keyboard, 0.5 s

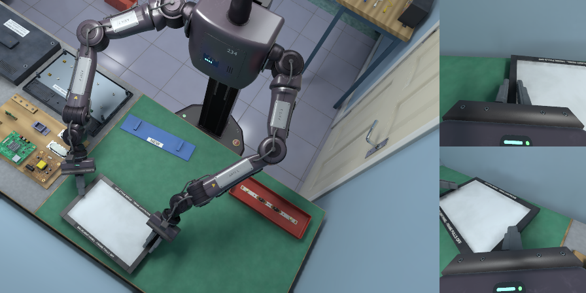R -299 1283 351, 12 57 -81, -99 1 -15, 0. L -40 1285 159, -49 58 -65, -80 -1 60, 17. Base. Camera 1331, 15 90 40, 99 -17 0

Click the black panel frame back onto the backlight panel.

R> f9 L> d1 f9 x17
